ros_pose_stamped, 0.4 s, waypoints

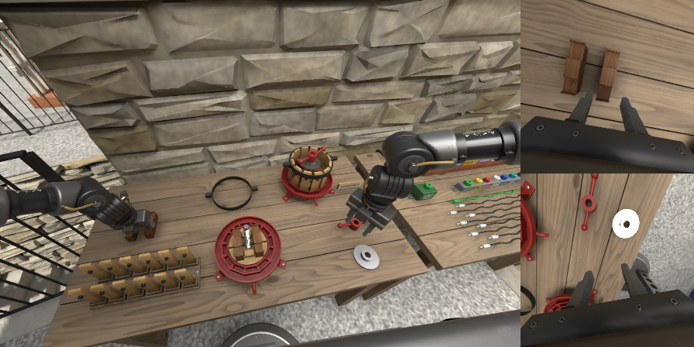R 400 -349 211, 0 1 -100, -83 -56 0, 50. L 554 392 80, 25 2 -97, 6 -100 0, 48. Base. Camera 130 -9 775, 68 -8 -73, -12 -99 0
right_pose: {position: {x: 0.4003, y: -0.3492, z: 0.2114}, orientation: {x: -0.882, y: 0.471, z: 0.004, w: 0.002}}
right_gripper: {position: 0.0497}
left_pose: {position: {x: 0.5542, y: 0.3922, z: 0.0799}, orientation: {x: -0.991, y: -0.032, z: -0.128, w: 0.004}}
left_gripper: {position: 0.0482}
base: {forward: 0.0000, left: 0.0000, turn_left: 0.000}

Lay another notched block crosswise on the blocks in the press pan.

right_pose: {position: {x: 0.4002, y: -0.3491, z: 0.2112}, orientation: {x: -0.882, y: 0.471, z: 0.004, w: 0.002}}
left_pose: {position: {x: 0.5597, y: 0.3992, z: 0.0768}, orientation: {x: -0.991, y: -0.031, z: -0.132, w: 0.004}}
